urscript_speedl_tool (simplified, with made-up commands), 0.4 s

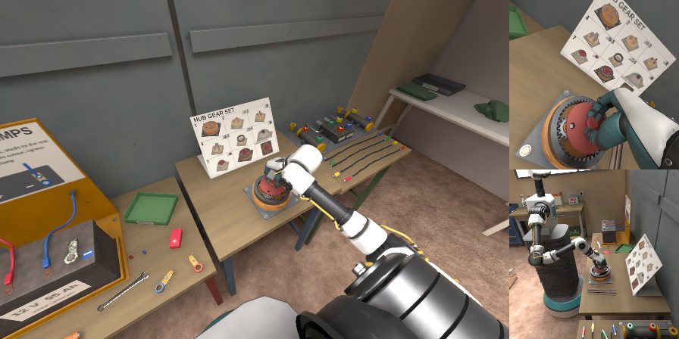R 91 563 473, 0 100 0, -51 0 86, 17, tips 15 29 124, 23 60 125, 5 62 125, -10 42 56, -22 42 51. Base. Camera 648, 3 72 69, 100 -4 0

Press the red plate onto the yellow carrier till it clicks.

speedl(in_tool([0.003, -0.001, 0.006, 0.00, 0.00, 0.00]), a=5)
rq_move(250)
set_thumb([0.000, 0.000, 0.000])
set_index([0.000, 0.000, 0.000])
set_middle([0.000, 0.000, 0.000])
set_ring([0.000, 0.000, 0.000])
set_little([0.000, 0.000, 0.000])
set_base([0.000, 0.000, 0.000])
